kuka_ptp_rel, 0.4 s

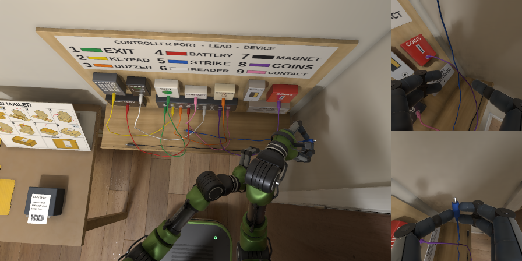R joints -4 14 127 -35 -76 144, 575 -359 384, 24 -79 -56, -97 -17 -17, 6, tips 0 -13 129, 12 12 131, -12 9 131. L joints -40 11 96 40 -62 23, 540 -251 233, 71 -68 -19, -64 -52 -57, 48, tips 0 33 130, 12 -32 131, -12 -32 131. Torso joints 691. Base. Camera 394 -37 1268, 22 3 -98, 5 -100 -2

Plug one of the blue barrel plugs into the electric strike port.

R: GRIP(2.1)
L: PTP_REL {A1 -0.67, A2 9.00, A3 -11.90, A4 2.45, A5 2.93, A6 -1.69}
L: GRIP(48.6)
